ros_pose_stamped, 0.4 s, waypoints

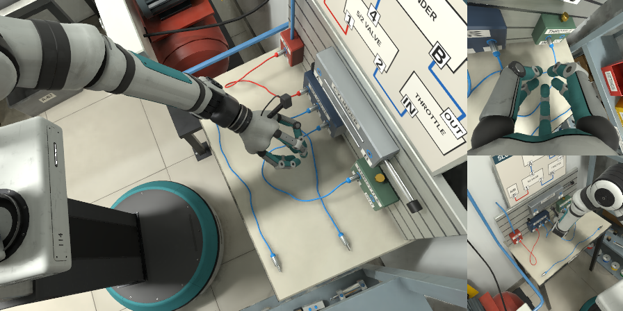R 673 34 146, 64 -48 -60, -72 -64 -25, 24, tips 0 -21 146, 19 -6 146, 12 16 146, -11 16 146, -19 -6 146. Camera 594 -171 884, -8 31 -95, 96 -23 -16
pose: {position: {x: 0.6726, y: 0.0340, z: 0.1461}, orientation: {x: 0.792, y: -0.416, z: 0.441, w: 0.073}}
gripper: {position: 0.0237}
thumb: {thumb_x: 0.0000, thumb_y: -0.0206, thumb_z: 0.1461}
index: {index_x: 0.0190, index_y: -0.0063, index_z: 0.1460}
middle: {middle_x: 0.0116, middle_y: 0.0158, middle_z: 0.1460}
ring: {ring_x: -0.0114, ring_y: 0.0156, ring_z: 0.1460}
little: {little_x: -0.0185, little_y: -0.0061, little_z: 0.1460}

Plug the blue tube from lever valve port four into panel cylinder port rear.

pose: {position: {x: 0.6896, y: -0.0794, z: 0.1180}, orientation: {x: 0.730, y: -0.559, z: 0.372, w: 0.128}}
gripper: {position: 0.0244}
thumb: {thumb_x: 0.0000, thumb_y: -0.0206, thumb_z: 0.1471}
index: {index_x: 0.0191, index_y: -0.0062, index_z: 0.1461}
middle: {middle_x: 0.0123, middle_y: 0.0164, middle_z: 0.1465}
ring: {ring_x: -0.0122, ring_y: 0.0162, ring_z: 0.1466}
little: {little_x: -0.0187, little_y: -0.0059, little_z: 0.1461}
